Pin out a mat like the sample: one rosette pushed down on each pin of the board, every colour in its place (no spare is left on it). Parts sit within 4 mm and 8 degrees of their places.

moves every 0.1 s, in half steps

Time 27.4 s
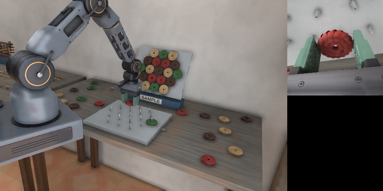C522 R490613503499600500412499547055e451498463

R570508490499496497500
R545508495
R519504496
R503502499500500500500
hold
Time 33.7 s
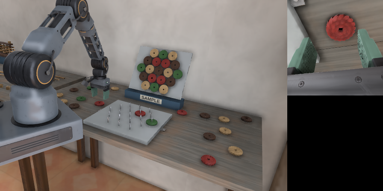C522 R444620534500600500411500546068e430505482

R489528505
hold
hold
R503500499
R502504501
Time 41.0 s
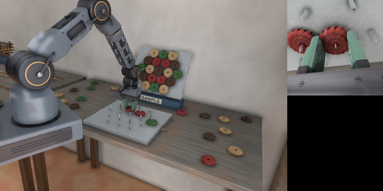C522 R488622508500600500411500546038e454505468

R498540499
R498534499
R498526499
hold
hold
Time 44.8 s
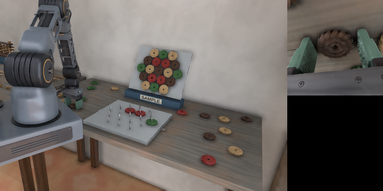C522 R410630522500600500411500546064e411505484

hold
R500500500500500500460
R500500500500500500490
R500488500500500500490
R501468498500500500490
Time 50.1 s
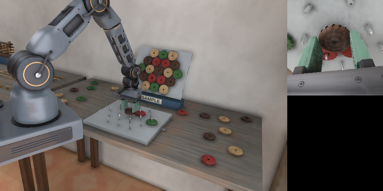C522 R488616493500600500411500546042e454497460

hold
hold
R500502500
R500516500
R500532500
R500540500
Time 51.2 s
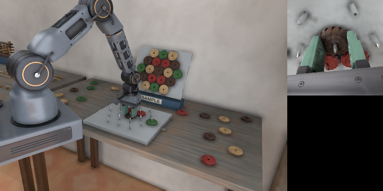C522 R488624493500600500411500546038e457502463

hold
R498490499500500500530
R493458503
R470442523
R439450546
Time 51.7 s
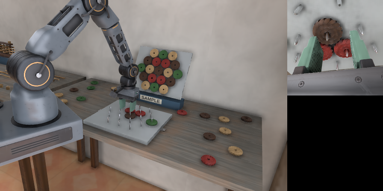C522 R483615496500600500411500546050e452497461

R423472559
R418488562
R415496563
R414500564
R414502564
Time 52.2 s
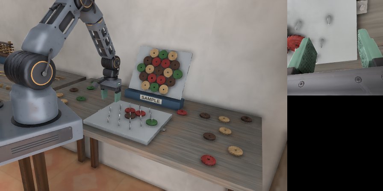C522 R460613513500600500411500546068e438494468

R415500563
R415500563
R415500563
R417500564
R417502564
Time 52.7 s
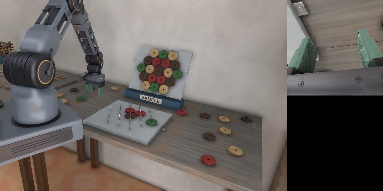C522 R439612529500600500411500546068e426498477

R414504564
R415506563
R420522559
R429540553
R452552537
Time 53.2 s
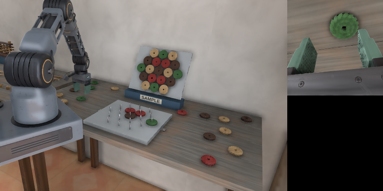C522 R414619547500600500411500546068e414508486

R475550519
R491530506
hold
hold
hold
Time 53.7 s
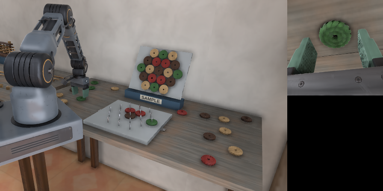C522 R412624548500600500411500545068e413513490

R501516498
R499530497
R500530500
R500520500
hold
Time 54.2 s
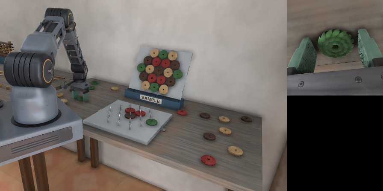C522 R412630548500600500411500546068e413517492

R500502500
hold
hold
R500500500500500500460
R500500500500500500460
R500500500500500500460
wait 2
R501500498500500500460
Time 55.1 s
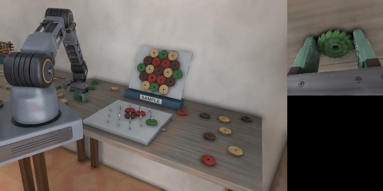C522 R412630548500600500411500546055e413517492

R501500498500500500490
R500500500500500500490
R500496500500500500490
R500478500
R504456498
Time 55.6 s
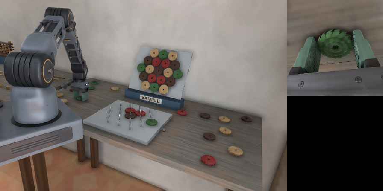C522 R412628548500600500411500546055e413516491

R517438485
R535430471
R552442456
R563464444
R569484439
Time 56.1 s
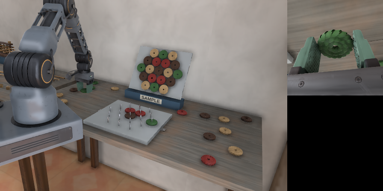C522 R423613539500600500411500545054e418501481

R572494438
R575498438
R573500436
R573502436
R573502436
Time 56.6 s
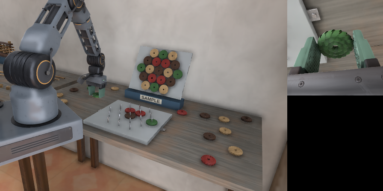C522 R444613521500600500411499545054e429495473

R573502436
R571504440
R557508452
R541512465
R521508480
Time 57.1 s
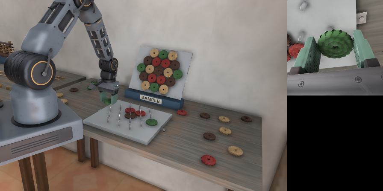C522 R461614507500600500411500546054e439494467

R506502495
R500500500
hold
R500502500
R500512500
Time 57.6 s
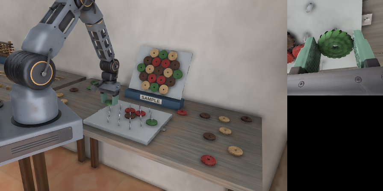C522 R462615506500600500411500546054e439494467

R502524501
R502524501
R500518500
R498516499
R500516500
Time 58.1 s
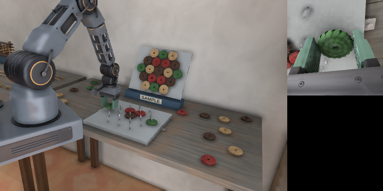C522 R462620506500600501411500546054e441497470

R500516500
hold
hold
R498506499
R498506499499500502510
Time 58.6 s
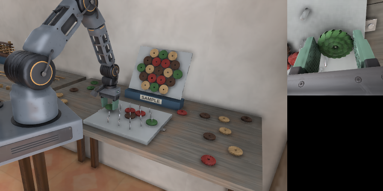C522 R462621506500600501411500546054e441498470

R498504499499500502507
R500502500
hold
R500498500
hold
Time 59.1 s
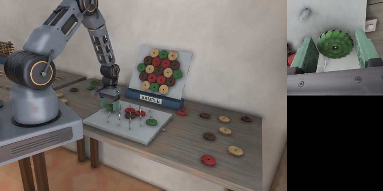C522 R462621506500600500411500546061e441498470

R500498500
R500486500
R500476500
R500482500
hold
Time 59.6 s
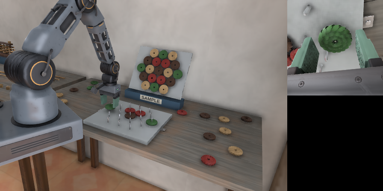C522 R462618506500600500411500546061e440496468

hold
hold
R501500498500500500476
hold
R500500500
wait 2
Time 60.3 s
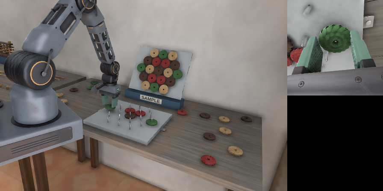C522 R462618506500600500411500546043e440496468

hold
R500502500
R500512500
R500524500
R500530500
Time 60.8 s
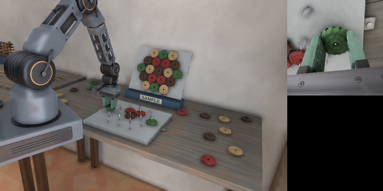C522 R462620506500600500411500546037e441497470

R498534499
R498532499
R500526500
hold
hold
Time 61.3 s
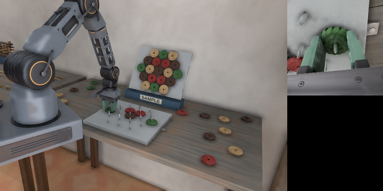C522 R462624506500600500411500546037e442500472

R498486499500500500530
R494458501
R466444513
R433452527
R414472536
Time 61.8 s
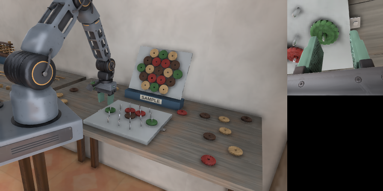C522 R454614509500600500411500546050e435493468

R409488537
R407496536
R406498537
R406500537
R408502538
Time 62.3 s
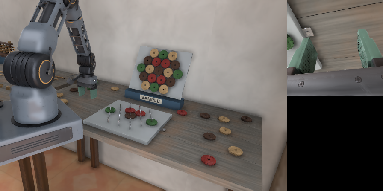C522 R428612519500600500411500546067e421493472

R408502538
R406500537
R407502536
R410508535
R414526536
